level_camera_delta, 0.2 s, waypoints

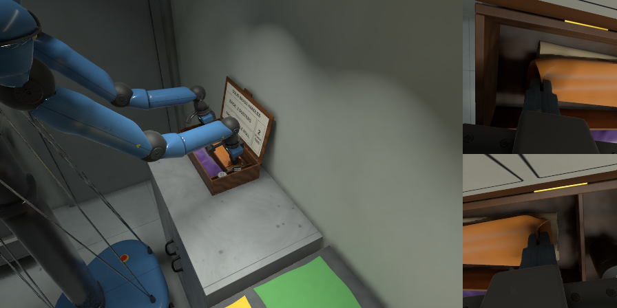R 13 836 937, 9 97 23, 48 16 -86, 3. L -98 836 1124, 23 97 -6, 43 -16 -89, 3. Base. Camera 880, 0 65 76, 100 0 0

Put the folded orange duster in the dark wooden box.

R501500499499500500497 L500499500500500500501 B500500500
